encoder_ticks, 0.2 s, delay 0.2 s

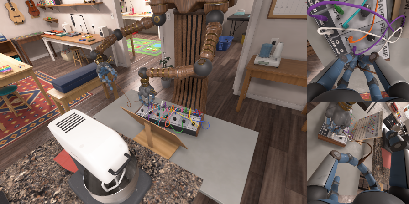R joints 75 74 -97 96 124 -55 21, 693 -302 300, 23 78 -58, 96 -28 0, 3, tips 0 -12 161, 115 0 177, 1 11 161, -115 0 177. L joints 19 66 -102 96 64 -82 -63, 578 -67 94, 0 0 -100, 81 58 0, 4, tips 0 9 177, 9 0 178, 0 -15 178, -14 1 178. Torso joints 426. Base. Camera 1362 641 879, -62 -51 -59, -58 81 -9
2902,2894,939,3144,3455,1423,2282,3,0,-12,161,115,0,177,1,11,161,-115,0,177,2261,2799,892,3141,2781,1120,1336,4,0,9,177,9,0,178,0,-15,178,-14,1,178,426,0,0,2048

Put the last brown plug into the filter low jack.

2902,2894,939,3143,3456,1422,2282,0,1,5,146,116,0,177,-3,-15,138,-116,0,177,2259,2796,888,3135,2778,1123,1333,0,0,-19,156,-32,0,142,0,26,144,26,0,144,426,0,0,2048
